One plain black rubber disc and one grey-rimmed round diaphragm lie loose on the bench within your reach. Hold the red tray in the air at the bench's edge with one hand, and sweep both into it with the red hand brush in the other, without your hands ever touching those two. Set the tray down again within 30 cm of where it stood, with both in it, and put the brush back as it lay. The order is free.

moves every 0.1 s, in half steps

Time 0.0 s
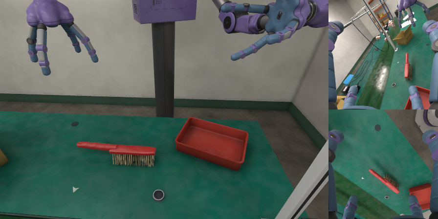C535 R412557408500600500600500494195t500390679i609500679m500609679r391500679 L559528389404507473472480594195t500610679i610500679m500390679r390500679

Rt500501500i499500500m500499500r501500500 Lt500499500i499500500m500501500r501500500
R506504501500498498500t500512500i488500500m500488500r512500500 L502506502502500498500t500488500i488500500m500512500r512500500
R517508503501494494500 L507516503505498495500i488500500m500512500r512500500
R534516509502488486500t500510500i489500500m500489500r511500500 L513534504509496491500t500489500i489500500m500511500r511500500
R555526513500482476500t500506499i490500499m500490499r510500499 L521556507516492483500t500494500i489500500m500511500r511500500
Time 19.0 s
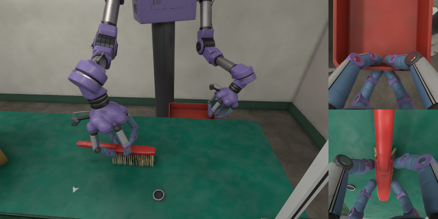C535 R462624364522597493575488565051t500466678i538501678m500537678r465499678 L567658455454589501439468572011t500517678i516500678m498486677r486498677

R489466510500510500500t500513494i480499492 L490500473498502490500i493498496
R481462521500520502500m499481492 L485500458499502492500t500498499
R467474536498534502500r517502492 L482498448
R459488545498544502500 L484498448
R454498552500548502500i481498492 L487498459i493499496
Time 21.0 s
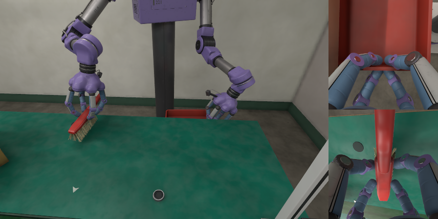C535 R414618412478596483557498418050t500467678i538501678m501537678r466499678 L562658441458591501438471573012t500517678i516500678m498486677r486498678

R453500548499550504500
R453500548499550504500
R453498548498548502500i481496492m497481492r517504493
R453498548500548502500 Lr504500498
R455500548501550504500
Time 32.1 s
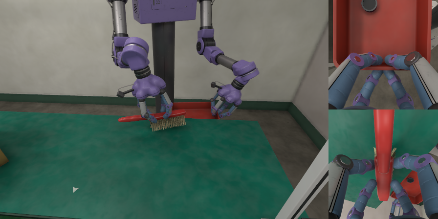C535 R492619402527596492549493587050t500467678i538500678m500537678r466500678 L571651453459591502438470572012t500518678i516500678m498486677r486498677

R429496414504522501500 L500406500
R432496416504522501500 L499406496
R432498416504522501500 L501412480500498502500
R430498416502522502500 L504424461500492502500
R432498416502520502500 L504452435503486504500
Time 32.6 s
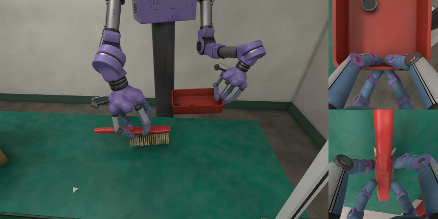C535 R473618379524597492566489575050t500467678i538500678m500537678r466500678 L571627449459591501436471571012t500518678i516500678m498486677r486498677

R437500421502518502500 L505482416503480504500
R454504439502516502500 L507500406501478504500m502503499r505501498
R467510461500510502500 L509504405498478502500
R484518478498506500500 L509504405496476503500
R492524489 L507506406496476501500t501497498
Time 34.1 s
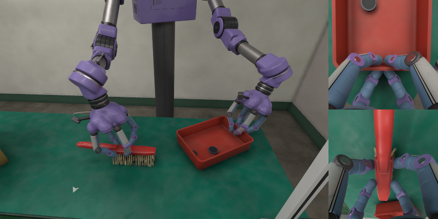C535 R462625364523597491574488566050t500467678i538500678m500537678r466500678 L574632393459590482412467535012t500517678i516500678m498486677r486498677

hold
Li495500497m502504498r504502498
hold
hold
L498502500i494499497
R500500500t500510495i487496495m496486494r514504494 Li496499498m501503499r503502499
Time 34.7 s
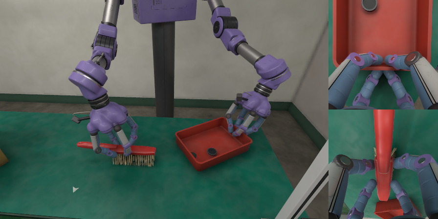C535 R462625364523597491574488566050t500467678i538500678m500537678r466500678 L574633392459590482412468535012t500517678i516501678m498486677r486498677

Rt500504498i496498498m498495498r505502498 Lt500499500i499500500m500501500r501501500
Rt500499500i501500500m500501500r499500500 Lt500501500i501500500m500499500r499500500
Rt500497500i503500500m500503500r497500500 Lt500503500i503500500m500496500r497500500
Rt500495500i504499500m499505500r495500500 Lt500505500i505500500m500494500r495500500
Rt500481500i518499500m499518500r480501500 Lt500517500i516499500m501482500r481501500
Rt500478500i520499500m499519500r479501500 Lt500513500m501484501r483502501
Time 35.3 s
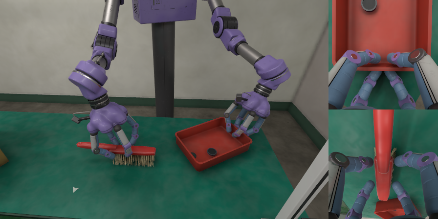C535 R462625364523597491574488566074t500454678i548500678m500547678r455499678 L573633392459589481412467535033t500528678i525501678m499476677r476498677

Rt500485500i512500500m500512500r485501500 Lt500509501
Rt500496500i502500500r495501500 Li506500501m501494502r494501502
Rm500499501 Lt500501501
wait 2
R500498500 Lm500498500
R500490500 L502492502
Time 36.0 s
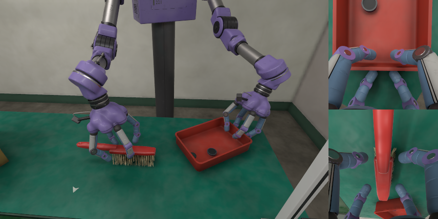C535 R462625364523597491574488566090t500445678i555500678m500555679r445500678 L574633392459589481412467535047t500534679i534500679m500467679r467500679

R500476500 L504482501
R500456500 L509466503
R500440500 L515456506m500501500
R499430506 L533458515m500501500
R498430514 L552466522
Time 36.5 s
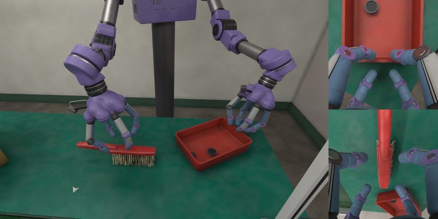C535 R462612364523597491575489566090t500445678i555500678m500555679r445500678 L577624394459589481412468535048t500534679i534500679m500466679r466500679

R496432527 L569472527
R497436533 L576476532
R497452529 L572478531
R499472518 L561482525
R499490508 L541490516
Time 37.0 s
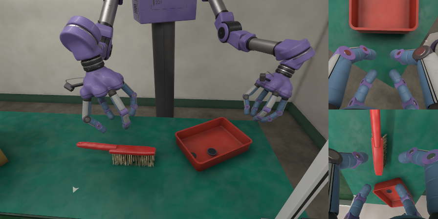C535 R461598371523597490575489566090t500445678i555500678m500555679r445500678 L596618402459589481412468535048t500534679i534500679m500466679r466500679

L524494510
L511496504
R500500500
hold
hold
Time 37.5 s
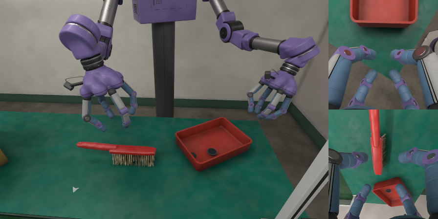C535 R461597371523597491574488566090t500445678i555500678m500555679r445500678 L599617403459589481412467535048t500534679i534500679m500466679r466500679

hold
L500500500
hold
hold
hold
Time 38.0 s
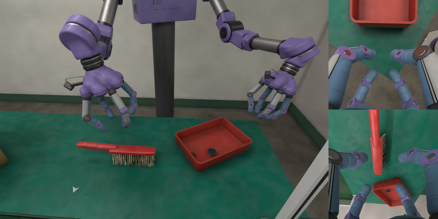C535 R461597371523597491574488566090t500445678i555500678m500555679r445500678 L599617403459589481412467535048t500534679i534500679m500466679r466500679

done
